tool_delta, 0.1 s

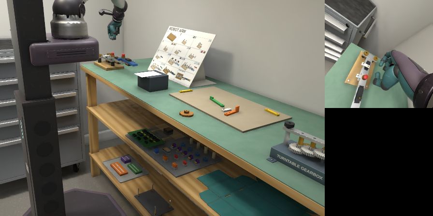R -294 279 1850, 0 100 1, -46 -1 89, 10, tips 18 29 106, 17 65 108, 6 44 74, -10 40 66, -21 39 60. Base. Camera 1301, 1 36 93, 100 -4 0

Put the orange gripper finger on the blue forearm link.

R487434494501501497499t500500500i501499500m500500500r500500500l500500500 B500500500
